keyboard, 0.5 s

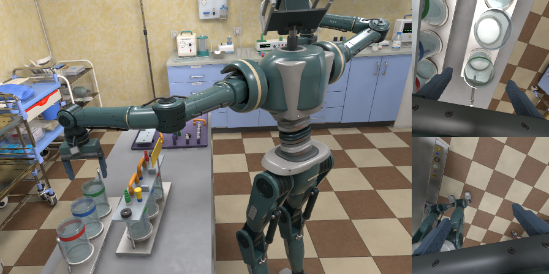R 473 392 1530, 0 100 0, 83 0 56, 110. L -414 544 821, 0 100 0, -100 0 -4, 96. Base. Camera 731, -3 46 89, 100 5 0

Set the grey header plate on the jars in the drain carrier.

L> d2 r6 w121 q6
